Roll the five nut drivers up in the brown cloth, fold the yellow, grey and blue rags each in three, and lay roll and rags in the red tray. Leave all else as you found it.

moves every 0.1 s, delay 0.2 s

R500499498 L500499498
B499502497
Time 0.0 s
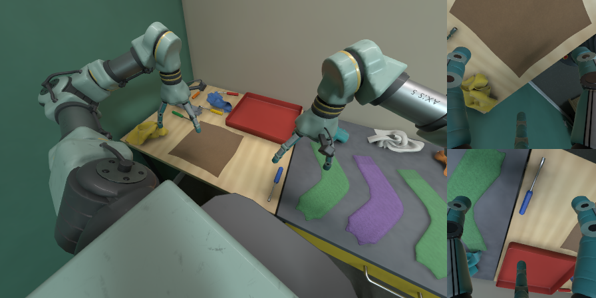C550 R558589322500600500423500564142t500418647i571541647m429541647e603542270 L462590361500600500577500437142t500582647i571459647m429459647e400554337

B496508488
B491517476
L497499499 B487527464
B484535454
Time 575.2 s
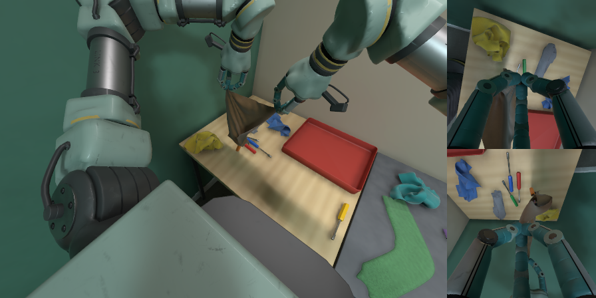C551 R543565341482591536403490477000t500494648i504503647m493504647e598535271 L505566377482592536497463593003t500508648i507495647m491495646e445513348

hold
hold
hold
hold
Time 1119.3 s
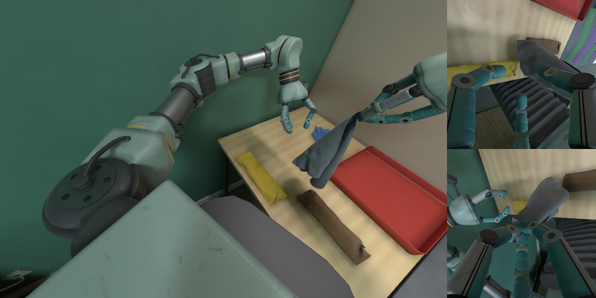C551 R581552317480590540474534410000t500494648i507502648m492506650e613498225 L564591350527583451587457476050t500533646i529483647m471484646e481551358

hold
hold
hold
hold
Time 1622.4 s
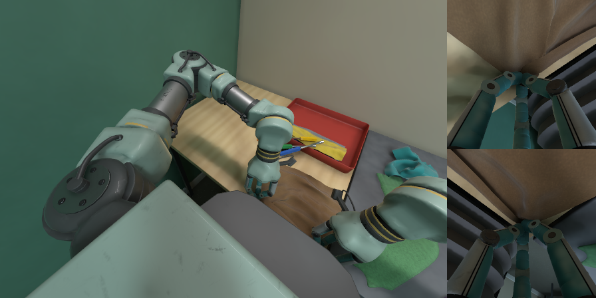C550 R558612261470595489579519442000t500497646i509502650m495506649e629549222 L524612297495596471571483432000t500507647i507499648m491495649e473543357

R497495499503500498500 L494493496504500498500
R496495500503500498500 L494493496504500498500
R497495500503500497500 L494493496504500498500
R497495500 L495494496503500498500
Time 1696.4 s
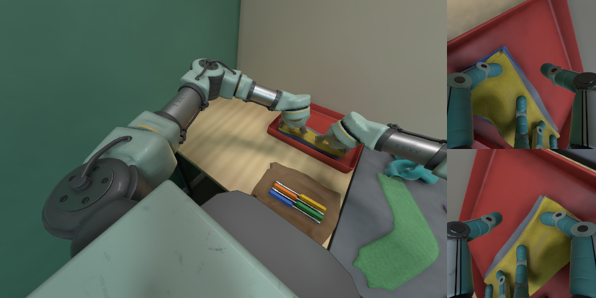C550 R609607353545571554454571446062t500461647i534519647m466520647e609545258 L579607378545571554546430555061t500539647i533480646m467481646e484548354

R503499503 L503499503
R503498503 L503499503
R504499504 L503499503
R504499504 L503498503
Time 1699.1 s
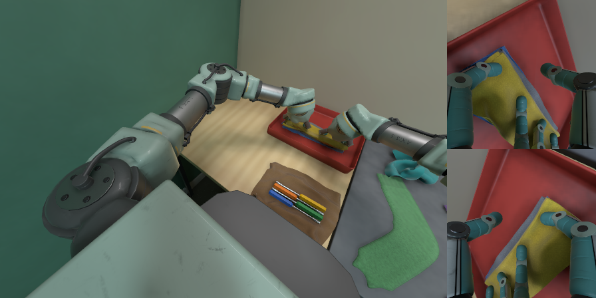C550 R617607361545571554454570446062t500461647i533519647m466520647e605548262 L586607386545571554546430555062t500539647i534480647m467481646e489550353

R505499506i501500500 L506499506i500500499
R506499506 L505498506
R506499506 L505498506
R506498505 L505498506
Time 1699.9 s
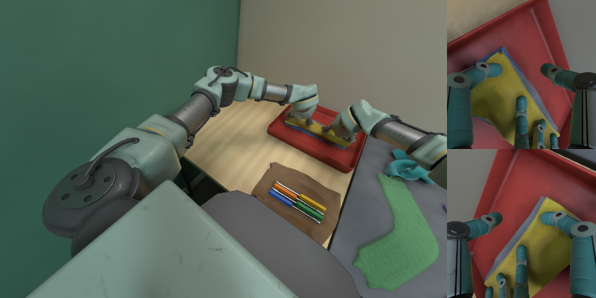C550 R621607366545571554454570446062t500461647i534519647m466520647e602551265 L590607391545571553546430555061t500539647i534480646m467481646e494551351

R506499506 L505498506
R505499505 L506498505
R505498505 L506499505i501500500
R505499505 L505498505
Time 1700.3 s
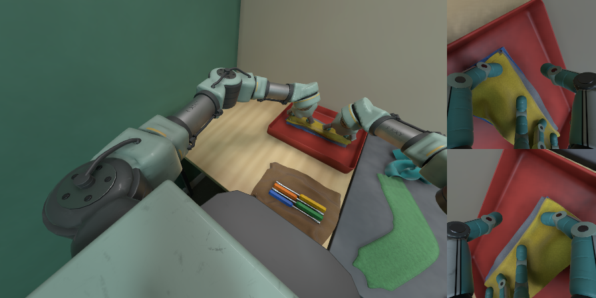C550 R624607369545571554454570446062t500461647i534520647m466520647e599552267 L592607394545571553546430555061t500539647i533481647m467481646e496552350

R506498505 L505498506
R505499505 L505498506
R506498505 L505499506
R505498505 L505498505
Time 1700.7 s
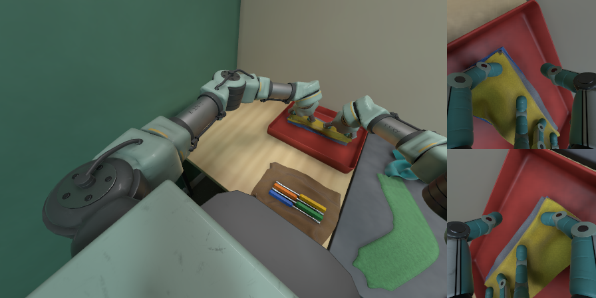C550 R626607372545571554454570446062t500461647i534520647m466520647e597553269 L594607396545571553546430555062t500539647i534481647m467481646e499552348

R504498504 L504498504i500499500
R504499503i501500500 L504498503
R503499502 L503499503
R502498501 L502499502
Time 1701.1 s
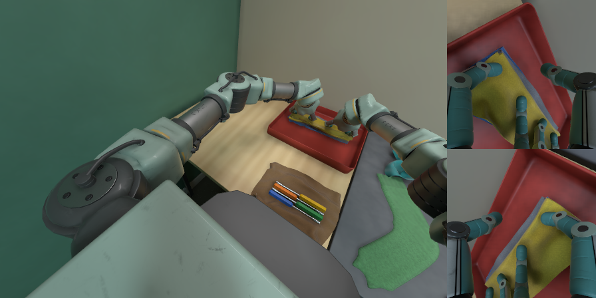C550 R628607374545571554454570446062t500461647i534520647m466520647e593554272 L596607398545571553546430555062t500539647i534480647m467481646e502553346

R501498499
L500498499
hold
Li501500500
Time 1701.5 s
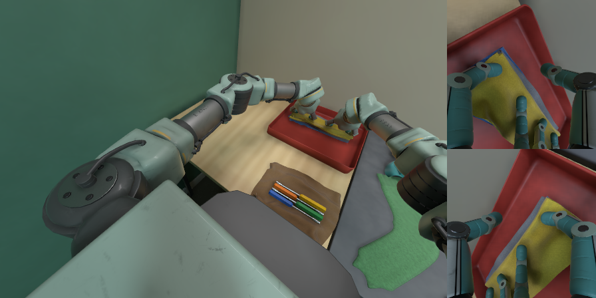C550 R629607375545571554454570446062t500461647i534520647m466520647e590555274 L597607400546571553546430555062t500539647i534480647m467481646e504554345

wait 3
R499498496
R498498495
hold
Ri499500500
hold
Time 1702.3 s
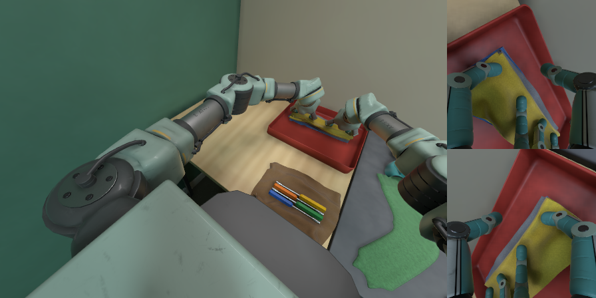C550 R629607375545571554454571446062t500461647i534519647m466520647e591555273 L597607400546571554546430555062t500539647i534480647m467481646e504554345

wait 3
R499494497t500506500i496498500m505497500 L498495498t500492500i493504500m507504500
R498490496 L498491497t500498500i498501500m502501500
R498486496t500506500i496498500 L498486497t500494498i492505498m507504498
R497485495t500506500i496498500m505497500 L497485496t500495500i496502500m504502500
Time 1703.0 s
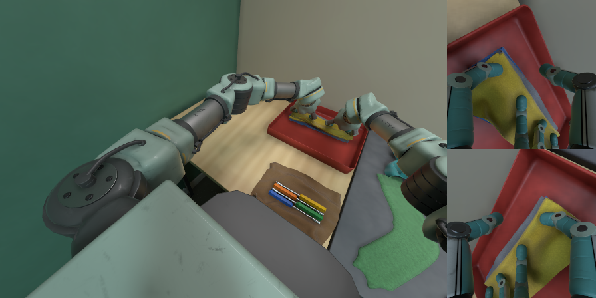C550 R629606375545571554454571446057t500464647i532518647m468519647e591555273 L597606400545571554546430555056t500535647i532482647m469482646e504554345

R496485494500499501500i496498500m505497500 L495485496t500496500
R493486492500499502500t500501500i499499500m501499500 L492486494499500500500t500497501i497501501m502501501
R487487490499497504500t500505498i494496498m506496498 L486487492496499499500t500499500i499501500m501500500
R482486486499495505500t500501500i498499500m501499500 L480486490494499499500t500494499i492505498m507504498
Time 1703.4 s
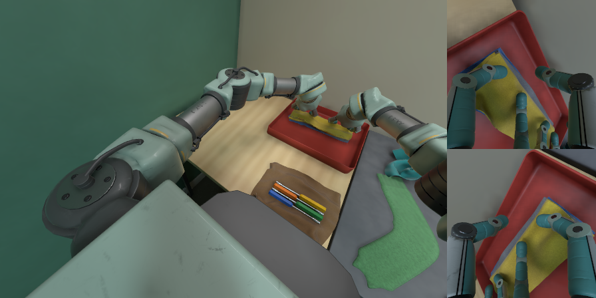C550 R628602374545571554454570445045t500471647i527516647m474515647e593551272 L596602399546571554546430554046t500530646i527484646m473485646e502551347

R478486483498493507500 L474487489492498498500t500498500i498501500m502501500
R476487481498493508500t500498501 L472487488492498499500t500497499i495503499m504503499
R475487481497492508500 L471488487491498499500t500501501i502499501m499499501e474488510
R474488482497492508500 L471488487490498499500t500501501
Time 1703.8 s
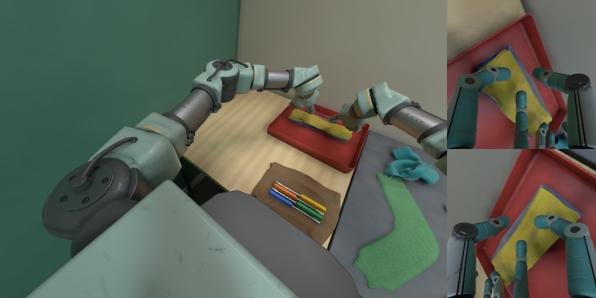C550 R621598369537575556453566442041t500472647i525515646m475514647e600547266 L589598396546574549544433560037t500527646i522487646m477487646e494547350

R473490483497491509500 L470490486489497500500
R471492485496490510500 L470492485488497501500
R470496488495489512500 L470494484486496502500
R469498490494487512500 L469496484485495503500
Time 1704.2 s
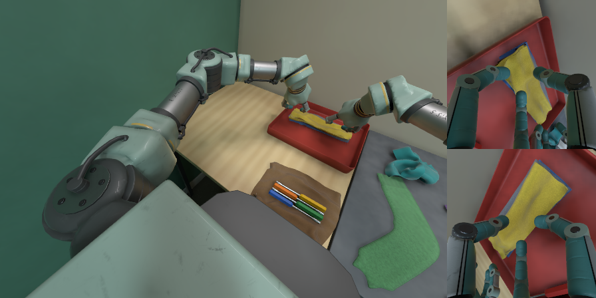C550 R611594364523580556453559435042t500471647i525515646m475514647e606543261 L578594391545579541541441569039t500528647i524486646m477486646e483542354

R469499491494487513500 L469498484484494504500
R469499491494486513500 L469498484483494504500
R469499491494487513500 L469498484483494504500
R468499491495486513500 L469498483483494504500
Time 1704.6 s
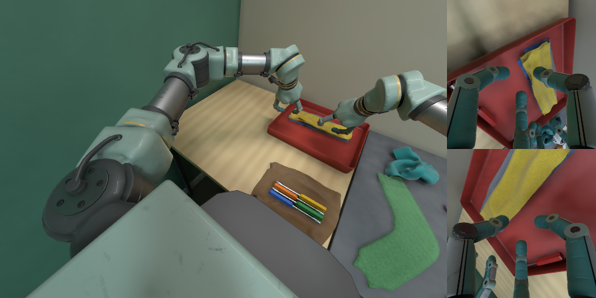C550 R600594360502585552456548424042t500471647i525515646m475514647e608543259 L567593386540587528538456582039t500528647i524486647m476486646e475540356

R468499491495487513500 L469498483484494504500
R469499491495487512500 L470498483484494504500
R472500493495489511500 L473499484486495504500
R476500494496490509500 L477500486489496504500
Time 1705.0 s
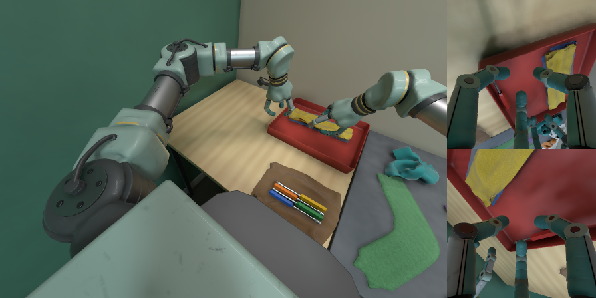C550 R588594358480587545463536414042t500471647i525515646m475514647e607545260 L556593380534593513533476591039t500528647i524486647m476486646e467539357

R481501496497493507500 L481500486492497503500
R485501497498495505500 L484500487494497503500
R486501498498496503500 L486500486495497503500
R486501498498496503500 L486501486495497503500
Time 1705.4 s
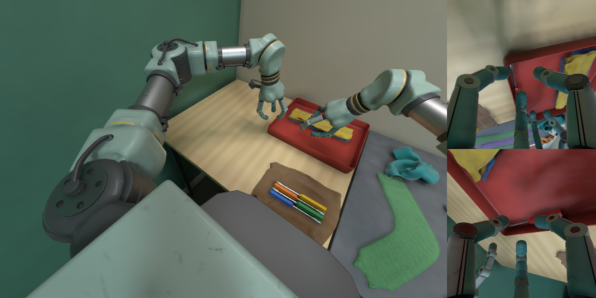C550 R579594356466586537470528409042t500471647i525515646m475514647e604546263 L548594374530595502529489595039t500528647i524486647m476486646e462539358

R487501498498496503500 L486501486496498503500
R487502498498496503500 L486502487496498503500
R487501498498496503500 L486501487496498503500
R487502498498497503500 L487501487496497502500
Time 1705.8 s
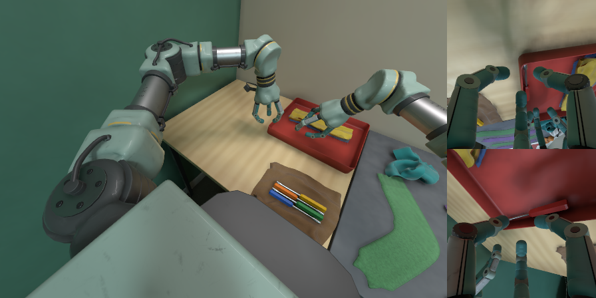C550 R574595356461586533474524407042t500471647i525515646m475514647e602547265 L542595370527596497526496597039t500528647i524486647m476486646e458539358

R488502498498497503500 L488501487496497502500
R489504498 L490501489496498502500
R493505498499498502500 L493500492
R496507498 L496499495
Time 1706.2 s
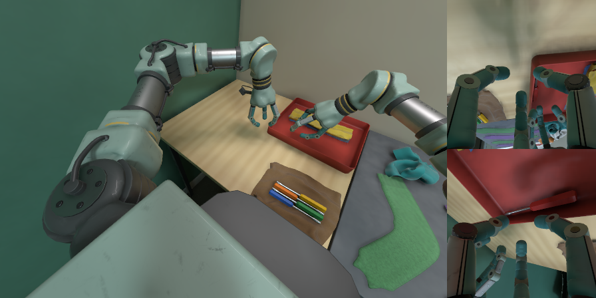C550 R570596356457585529477521405042t500471647i525515646m475514647e599548267 L538596366524597493522501597039t500528647i524486647m476486646e454539358

R499508498
R499507498
hold
R500501498
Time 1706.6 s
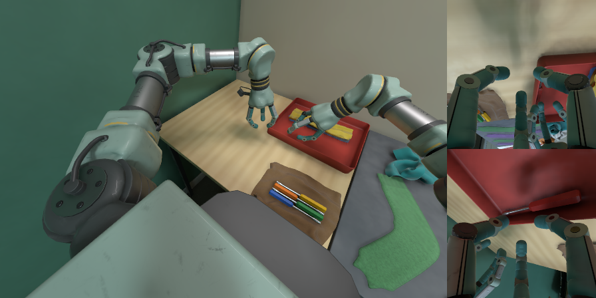C550 R568599356455585528478520405042t500471647i525515646m475514647e598550268 L536596364523597491522503598039t500528647i524486647m476486646e453539358

hold
R500499498 L500499498
hold
hold
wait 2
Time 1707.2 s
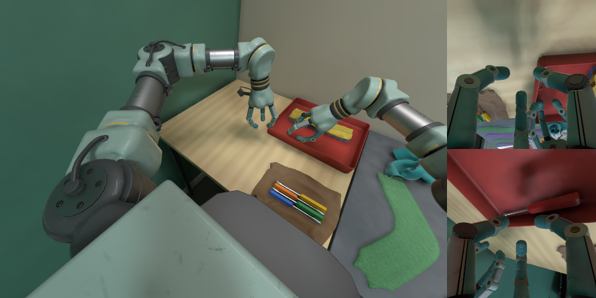C550 R568601356455585528478520405042t500471647i525515646m475514647e598551268 L536596364523597492522503598039t500528647i524486647m476486646e453539358

R500498499
hold
hold
R500499498
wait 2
R500501498
R500502497
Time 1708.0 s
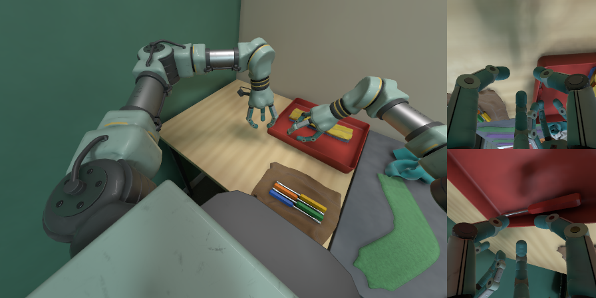C550 R568600356455585528478520405042t500471647i525515646m475514647e598551268 L536596364523597492522503598039t500528647i524486647m476486646e453539358

R500505497
R500505497
R501506498
R501505498
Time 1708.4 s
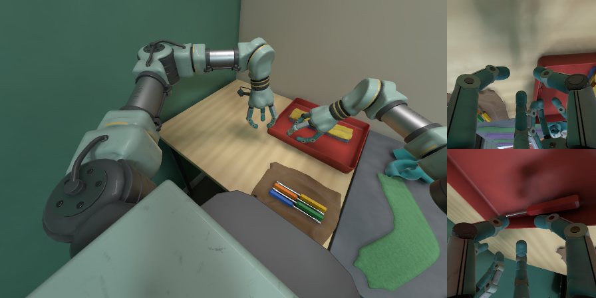C550 R568602356455585528478520405042t500471647i525515646m475514647e598552268 L536596364523597492522503598039t500528647i524486647m476486646e453539358

R500505498
R499505497
R499504497
R500503498
